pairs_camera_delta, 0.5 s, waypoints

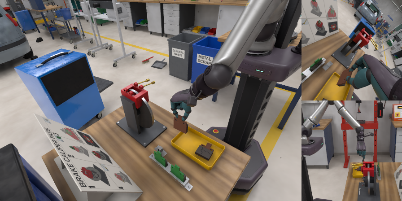R 118 63 664, 9 79 61, -78 -32 54, 7, tips 16 31 124, 15 60 126, 7 45 63, -10 43 56, -22 42 51. Base. Camera 1450, -10 -79 -61

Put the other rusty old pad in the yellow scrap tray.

position x=+30 y=+57 z=+22 rotation rx=-0.1 ry=-0.8 rz=-0.6 grip=-7 thumb thumb_x=+2 thumb_y=+17 thumb_z=-6 index index_x=+3 index_y=-17 index_z=-6 middle middle_x=+0 middle_y=-1 middle_z=+1 ring ring_x=+0 ring_y=-1 ring_z=+0 little little_x=+0 little_y=+0 little_z=+0 | base forward=+0 left=+0 turn_left=+0.0
